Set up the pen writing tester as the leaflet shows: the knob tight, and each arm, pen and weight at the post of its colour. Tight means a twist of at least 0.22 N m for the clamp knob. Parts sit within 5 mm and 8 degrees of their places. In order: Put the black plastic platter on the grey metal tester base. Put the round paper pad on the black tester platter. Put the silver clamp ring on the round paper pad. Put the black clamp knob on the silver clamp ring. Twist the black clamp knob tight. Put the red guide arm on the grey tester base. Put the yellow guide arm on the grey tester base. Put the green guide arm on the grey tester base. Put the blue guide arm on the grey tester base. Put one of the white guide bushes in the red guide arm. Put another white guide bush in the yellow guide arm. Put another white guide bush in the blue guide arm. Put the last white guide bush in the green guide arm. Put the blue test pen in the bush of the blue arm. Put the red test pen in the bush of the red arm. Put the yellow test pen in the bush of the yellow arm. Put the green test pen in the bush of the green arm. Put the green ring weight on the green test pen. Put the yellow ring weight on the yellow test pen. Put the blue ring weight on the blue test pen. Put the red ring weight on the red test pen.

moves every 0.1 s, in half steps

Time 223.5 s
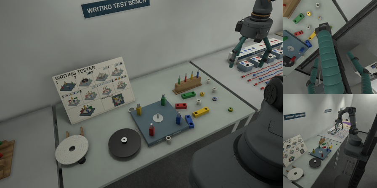C542 R611616423500600500591500541128e604523366

hold
B500505500
B500519500
B500534500
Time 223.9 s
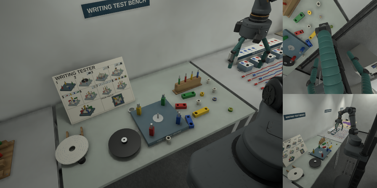C542 R608616421499600500591501541128e601523365

B500543500
B500540500
B500528499
hold
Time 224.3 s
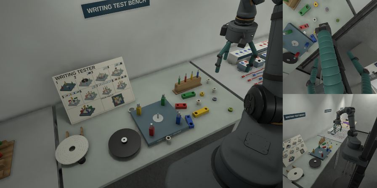C542 R592615414501600501591499541128e586523358

hold
hold
hold
hold
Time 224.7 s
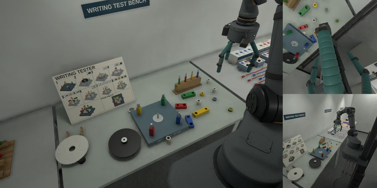C542 R594616415500600500591500541128e587523358

hold
hold
R492484497500500500460
R475472492500500500460
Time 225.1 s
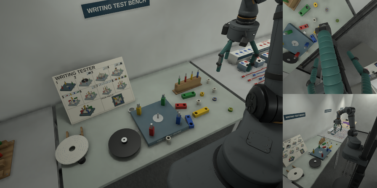C542 R594614414500600500591500541128e586523358

R444482483500500500460
R420506475500500500460
R406526471500500500460
R401536469498500499460
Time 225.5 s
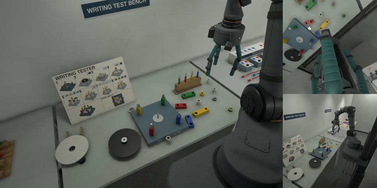C542 R576616408500600501591499541095e580520353

R401540467497500501460
R401540469499500502460
R401538469500500500464
R401538469
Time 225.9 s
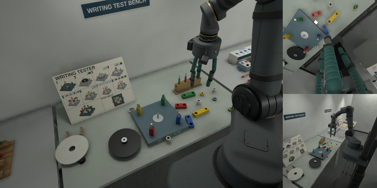C542 R557623402501600500591499541063e570520352

R401538469499500502500
R403540467
R403538467
R401538469
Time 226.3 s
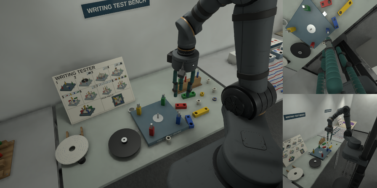C542 R533633394500600500591500541045e558520355

R400538471
R401540469
R403538469
R403538469e428522514
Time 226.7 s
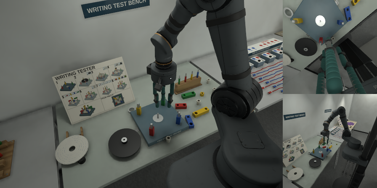C542 R512641387501600500591500541046e542523358

R401538469
R403538469
R401538469
R400540471
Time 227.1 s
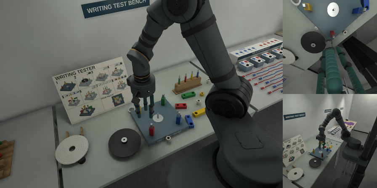C542 R491650379501600500591499541045e524529360

R401540469
R403542469
R408550471
R421560478
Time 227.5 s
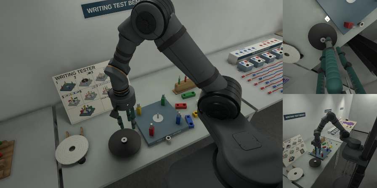C542 R471660372501600500591499541045e505537359

R448570485
R477570494
R496552501
R501532503
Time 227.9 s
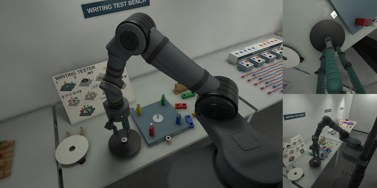C542 R465673371501600500591500541045e494548360

R502518501
R502508501
hold
hold
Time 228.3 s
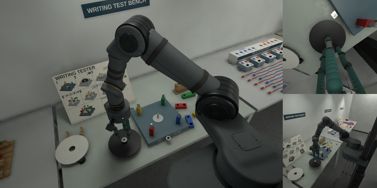C542 R466675371500600500591500541046e493549360

R500500500
hold
R498504499
R496514501
R494528500
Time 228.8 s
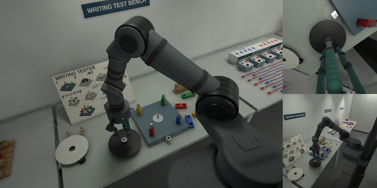C542 R465676371500600500591500541046e492550360

R494544500
R496554501
R497546501
R497532501
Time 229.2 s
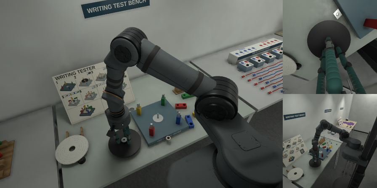C542 R464686371500600500591500541046e487558362

R500516500
hold
hold
R500500500500500500476
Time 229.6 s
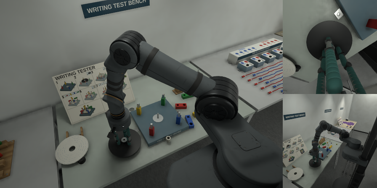C542 R464688371500600500591500541046e487560362

hold
hold
hold
hold
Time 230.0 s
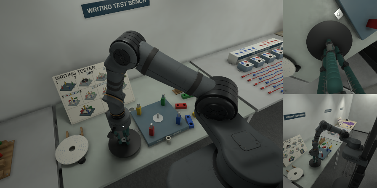C542 R464689371500600500591500541030e487560362

hold
hold
hold
hold
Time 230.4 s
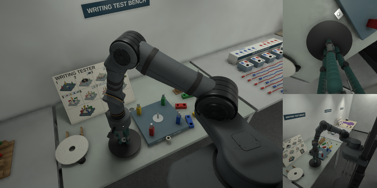C542 R464689371500600500591500541029e487560362

R500500500500500500490
hold
hold
hold
hold
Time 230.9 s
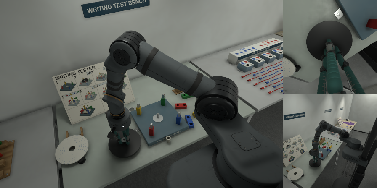C542 R464689371500600500591500541029e487560362

R500482500
R500460500
R500432500
R500412500
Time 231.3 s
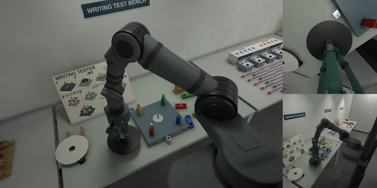C542 R464678371500600500591500541029e490554361

R500400500
R504400501
R517420512
R533444526
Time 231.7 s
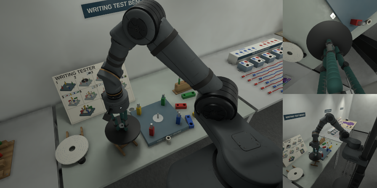C542 R467659373500600500591500541029e499540358

R557470544
R574490557
R583500562
R585500562
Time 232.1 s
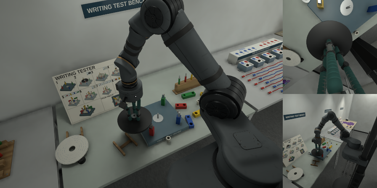C542 R480657383500600500591501541029e511536364

R584498564
R582498563
R582500563
R581504561
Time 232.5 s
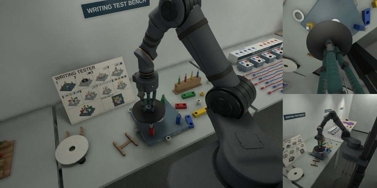C542 R500658399500600499591500541029e523536373

R573514554
R557528544
R533546526
R515554511
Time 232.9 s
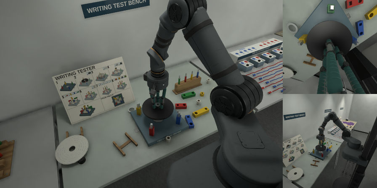C542 R510666407500600499591500541029e530541381

R504544501
R500526500
R498512499
R499504497
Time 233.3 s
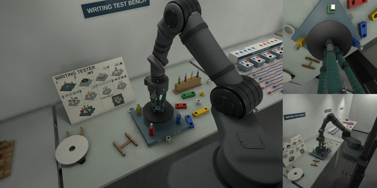C542 R510671408500600500591500541029e528545384

hold
hold
R500498500
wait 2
R500502500
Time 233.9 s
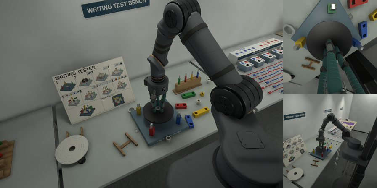C542 R510671408500600500591500541029e528546384

R500508500
R500510500e504512501
R500510500502500501500
R501508498
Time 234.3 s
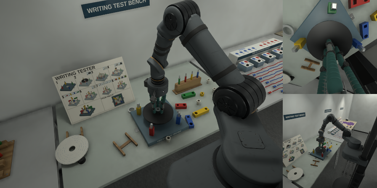C542 R510674408500600500591500541029e528548385

R501508498
R500510500
R499510502
R500510500
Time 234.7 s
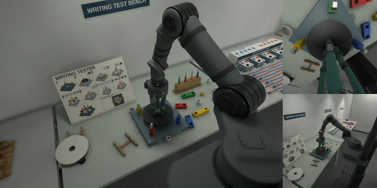C542 R510676408500600501591500541029e527549386

R500508500
R500508500
R500510500
R500510500
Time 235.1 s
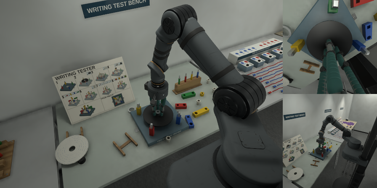C542 R510679407500600501591500541029e526551387

R500510500
R500510500
R500510500
R500508500
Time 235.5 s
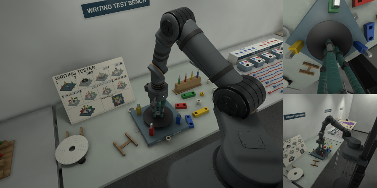C542 R510681408500600501591500541029e526553388

R500508500
R500510500
R500510500
R500510500
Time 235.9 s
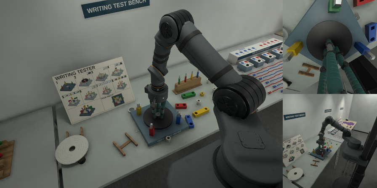C542 R510684408500600501591500541029e525555388

R500508500
R500504500
hold
hold
R500500500500500500510
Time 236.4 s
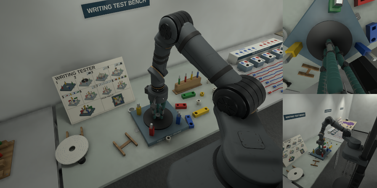C542 R510685408500600500591500541029e525556389

hold
hold
hold
hold
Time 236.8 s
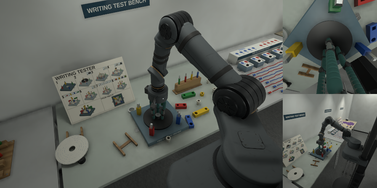C542 R510685408500600500591500541039e525556389

hold
R500490500
R500470500
R499442497500498500540
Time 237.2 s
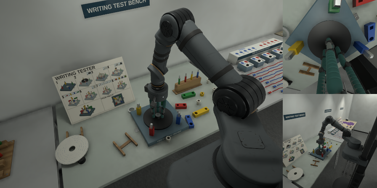C542 R510681408500600501591500541039e525554388

R493418496500498500540
R473412487500494500540
R444424473498486499540
R419446460499478497537
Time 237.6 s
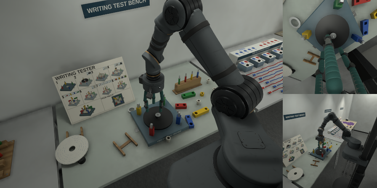C542 R502663403499600501588500548068e526542379

R401470454499474497500
R396490450500472500500
R397502448500472500500
R398510451500472500500
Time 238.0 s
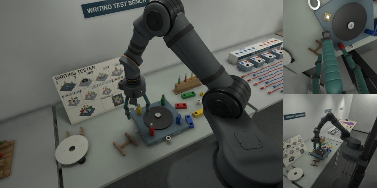C542 R481661392500600501576499565092e513541371

R398516451498472499500
R398520451499472502500
R400522454499472502500
R400522452499472502500
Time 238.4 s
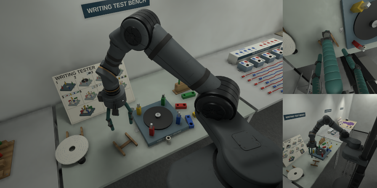C542 R459666381501600500561500579092e496547364

R400522452499472502500
R400522454501472503500
R400522454502472501500
R400522452500472500500
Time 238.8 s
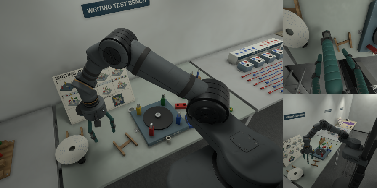C542 R438671370501600500543499590092e481556357

R398522451499472502500
R398522453501472503500
R400524452501474503500
R409532457499478502500
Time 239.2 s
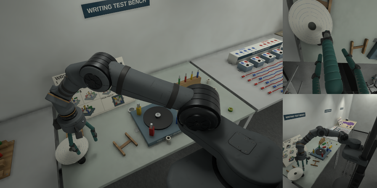C542 R417676359501600500524500597092e466568348

R425542466501484503500
R448542478501492503500
R472532489
R490522499
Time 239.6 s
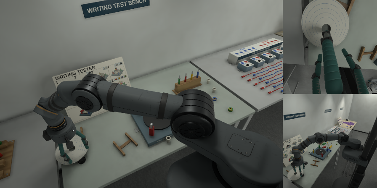C542 R408684355501600500519500598092e458582342

R497512501
R499506502
hold
hold
hold
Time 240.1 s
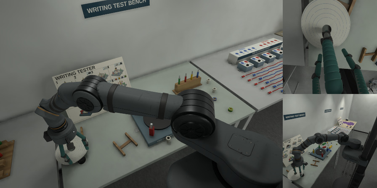C542 R407685355500600500519500598092e458583342

R499514502
R501530503
R501536503
R499530502
